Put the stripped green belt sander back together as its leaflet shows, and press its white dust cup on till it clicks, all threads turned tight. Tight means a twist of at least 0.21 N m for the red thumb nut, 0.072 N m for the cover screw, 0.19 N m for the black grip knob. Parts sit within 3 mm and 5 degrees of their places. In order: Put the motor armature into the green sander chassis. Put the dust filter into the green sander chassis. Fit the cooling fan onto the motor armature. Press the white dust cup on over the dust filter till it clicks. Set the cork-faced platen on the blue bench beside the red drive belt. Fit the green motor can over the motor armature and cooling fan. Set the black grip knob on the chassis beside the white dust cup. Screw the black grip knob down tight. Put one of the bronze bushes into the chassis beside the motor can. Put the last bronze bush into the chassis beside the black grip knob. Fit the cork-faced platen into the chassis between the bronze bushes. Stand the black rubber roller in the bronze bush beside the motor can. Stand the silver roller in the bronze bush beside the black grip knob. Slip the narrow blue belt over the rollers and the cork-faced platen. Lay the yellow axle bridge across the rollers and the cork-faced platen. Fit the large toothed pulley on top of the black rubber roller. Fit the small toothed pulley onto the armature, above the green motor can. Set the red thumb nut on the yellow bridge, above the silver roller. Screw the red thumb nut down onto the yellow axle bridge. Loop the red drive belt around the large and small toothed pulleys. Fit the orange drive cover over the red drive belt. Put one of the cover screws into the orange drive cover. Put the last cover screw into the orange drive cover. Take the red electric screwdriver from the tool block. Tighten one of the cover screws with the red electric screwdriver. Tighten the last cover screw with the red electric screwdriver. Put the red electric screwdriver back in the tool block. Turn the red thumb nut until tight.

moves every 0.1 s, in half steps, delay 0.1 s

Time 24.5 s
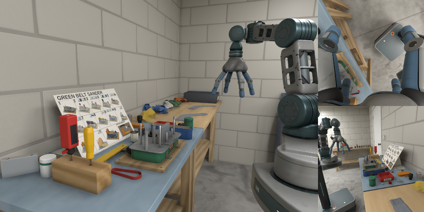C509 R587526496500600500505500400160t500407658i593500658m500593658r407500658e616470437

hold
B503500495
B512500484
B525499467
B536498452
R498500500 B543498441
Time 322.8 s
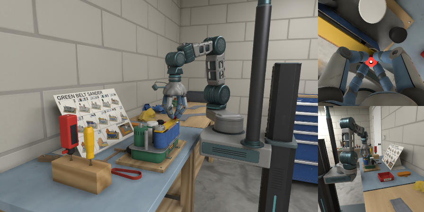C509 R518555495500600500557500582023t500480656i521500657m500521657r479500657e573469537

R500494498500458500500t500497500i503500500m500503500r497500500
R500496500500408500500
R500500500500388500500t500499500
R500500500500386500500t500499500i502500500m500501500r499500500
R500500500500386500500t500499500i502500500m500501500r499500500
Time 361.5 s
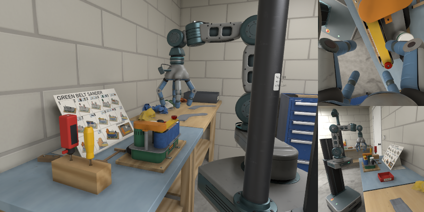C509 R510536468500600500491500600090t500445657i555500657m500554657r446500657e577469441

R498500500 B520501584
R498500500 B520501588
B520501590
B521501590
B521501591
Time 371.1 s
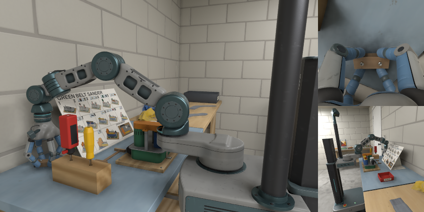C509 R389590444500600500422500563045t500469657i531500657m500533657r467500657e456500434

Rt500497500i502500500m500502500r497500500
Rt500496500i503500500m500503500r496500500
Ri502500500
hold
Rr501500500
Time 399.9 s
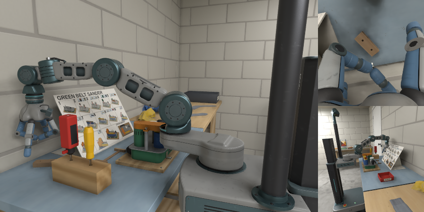C509 R384566443500600500402500482001t500491627i602500654m500510627r396500653e456503436

R512374495501502506500e514458485
R513376497502502509500e517454479
R514380495504502511500e515460481
R514392493504502511500e516470485
R515408495502502511500
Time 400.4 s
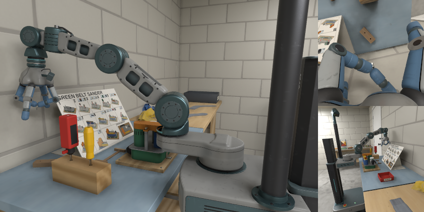C509 R387534442491600502402491484001t500491627i603500653m500510627r398500653e461492432

R527432492501502504500
R545458484499504496500
R568482475496510489500
R593500471495514486500e585440506
R612514471497514487500e603440515
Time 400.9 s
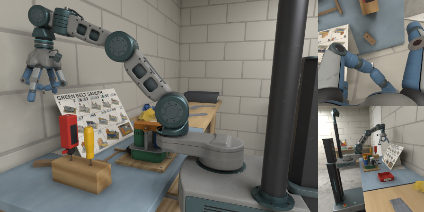C509 R401525437494600501401494491001t500491627i603500653m500510627r398500653e474481431

R619524477497514487500
R619530483498516491500
R619532492499516496500t500502498i499500501e619466520
R621530500500516498500m500498499e619476528
R621528510499518498500
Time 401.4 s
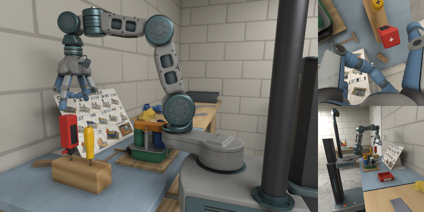C509 R433532433499600501400499505001t500491627i602500653m500510627r398500653e505470435

R617530518499518498500
R615530528499516498500m500497498
R612528537499516498500
R609528545499518498500
R607528552499518498500
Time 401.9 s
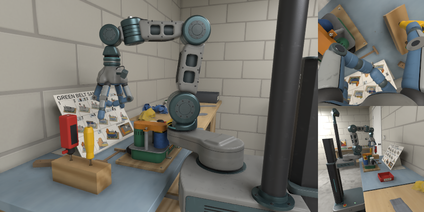C509 R463540441499600501402499520001t500491626i602500654m500511628r398500653e535470441

R603528560499516498500
R598528565499514498500
R591526567500514498500
R579526564500514498500
R563526554500512498500
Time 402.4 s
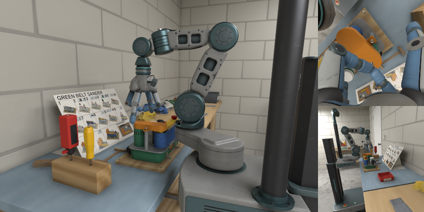C509 R488548458499600500406499533001t500491626i602500654m500511628r398500653e558475440

R542526539500508498500t500501500m500496496
R525524524
R513518513
hold
hold
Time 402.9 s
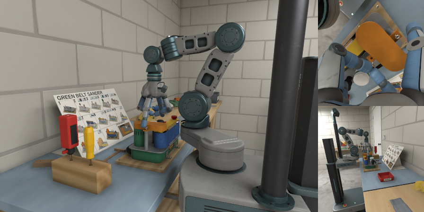C509 R495553464500600500407500537001t500490628i602500654m500510627r398500653e561475438

hold
hold
R497520503500502500500
R496538507e487488513
R499530506e490488514
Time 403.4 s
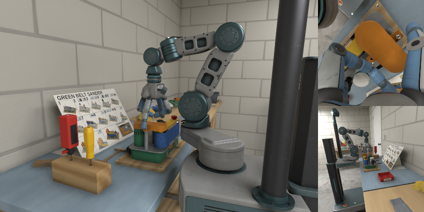C509 R494557465500600500407500537000t500490628i602500654m500510627r398500653e559474440

R501510502e499496506
Re502500500
Rt500502498m500497498
hold
R500504500
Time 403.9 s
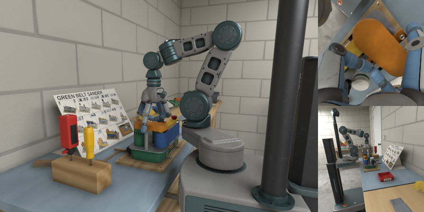C509 R494558465500600500407500537000t500490628i602500654m500510627r398500653e559473440

R500506500e500498508
R500508500e499496512
R500506500e500496510
R500504498e502496509
R502504499e504498507
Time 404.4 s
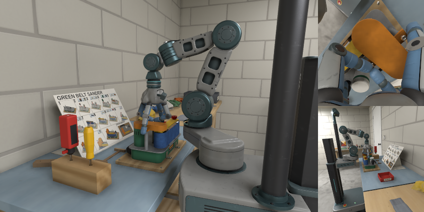C509 R494560465500600500407500537001t500490628i602500654m500510627r398500653e559472443

R504506501e502498507
R502508500e500496508
R500506500
R500500500
hold
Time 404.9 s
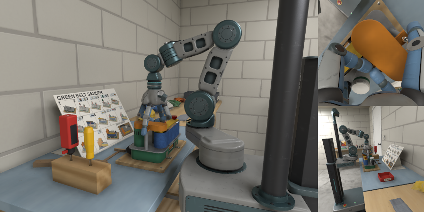C509 R495561465500600500407500537001t500490628i603500653m500510627r398500653e560472444

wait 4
Rm500498499
Rt500501499i499500500m500499499
Rt500499500i501500500m500501500
Rt500497500i500500501m500503500
Rt500495500i500500501m500505500
Rt500493500i508500495m500507500r491500495
Ri511500493r486500491
Ri513500491r486500490
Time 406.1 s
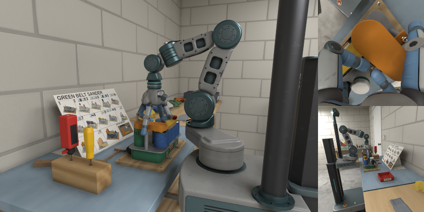C509 R495561465500600500407500537015t500483627i612500648m500517627r389500648e560472444

Ri511500492r486500490
R500488500i507500494
R500472500i506500495r494500495e509500504
R500458500i505500496r497500497e513500505
R500452500e512502501
